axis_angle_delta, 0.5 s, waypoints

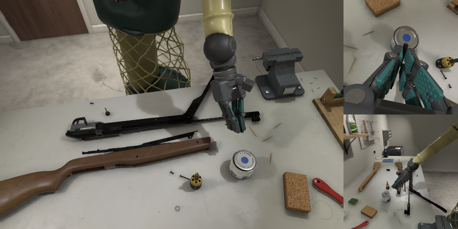R 812 -522 146, 53 -30 -79, -45 -89 4, 7. Camera 907 -932 739, -37 45 -81, 80 60 -4

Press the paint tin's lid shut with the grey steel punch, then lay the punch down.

position: -1.7 1.5 -7.0; rotation: 0.46 0.88 0.11 32.2; gripper: 0.0
